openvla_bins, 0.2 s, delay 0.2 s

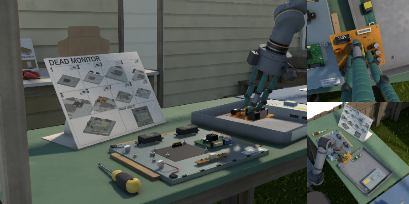R 316 17 1196, -23 86 45, 35 -36 86, 34. Base. Camera 362, 0 -98 -20

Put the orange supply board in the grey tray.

157 125 149 128 125 127 42 128 128 128
